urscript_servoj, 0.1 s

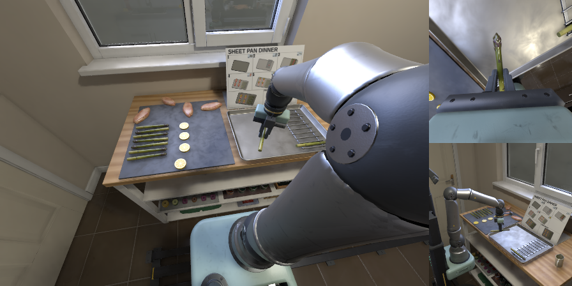R joints 12 -4 -7 121 0 63 10, 367 -114 92, 0 1 -100, -48 -88 -1, 13. Torso joints 352. Base. Head -8 51. Camera 8 139 518, 63 -9 -77, -15 -99 0
servoj([0.2064, -0.0763, -0.1276, 2.1132, -0.0036, 1.1077, 0.1711])
rq_move(226)
set_torso([0.352])
set_base([0.000, 0.000, 0.0000])
set_head([-0.1465, 0.8846])

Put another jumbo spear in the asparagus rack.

servoj([0.2566, -0.0371, -0.1736, 2.0720, -0.0092, 1.1074, 0.2342])
rq_move(233)
